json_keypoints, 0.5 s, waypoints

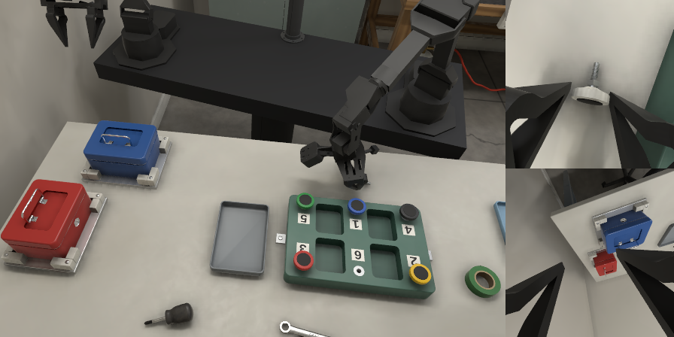R 395 -413 234, 53 13 -84, -16 99 5, 66. L 417 312 19, -9 30 -95, 96 26 -1, 47. Camera 1025 223 748, -60 -18 -78, -31 95 2
{"right": {"points": [331.3, -429.2, 334.3, 402.0, -455.4, 231.6, 388.0, -370.7, 236.3]}, "left": {"points": [428.0, 276.1, 132.6, 449.9, 321.2, 18.5, 384.8, 303.5, 18.9]}}

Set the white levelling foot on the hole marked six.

{"right": {"points": [331.1, -429.2, 334.3, 401.9, -455.4, 231.6, 387.9, -370.7, 236.3]}, "left": {"points": [439.1, 230.8, 103.3, 449.9, 322.7, 19.7, 384.7, 305.3, 19.5]}}
